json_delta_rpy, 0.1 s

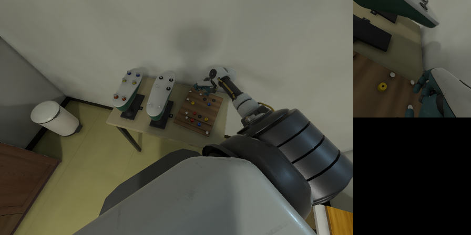R 438 -478 70, 0 0 -100, 92 39 0, 18, tips 16 24 107, 17 70 108, 6 44 74, -10 40 66, -21 39 59. Base. Head -33 61. Camera 46 -41 785, 40 -26 -88, -54 -84 0

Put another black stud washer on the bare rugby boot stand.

{"arm": {"position": {"x": -4.6, "y": -6.0, "z": -12.1}, "rotation": {"roll": 0.1, "pitch": 0.0, "yaw": 1.4}}}
